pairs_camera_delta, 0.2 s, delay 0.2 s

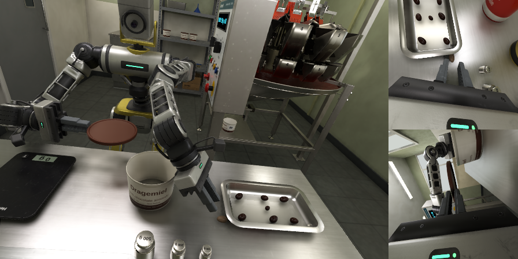R -315 -9 580, 99 15 3, -15 86 50, 9. L 48 181 502, 49 84 24, -32 43 -84, 23. Camera 1355, 15 -86 -50

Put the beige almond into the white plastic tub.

R: position x=+0 y=+0 z=+0 rotation rx=+0.0 ry=+0.0 rz=+0.1 grip=-2 | L: position x=+12 y=+25 z=+13
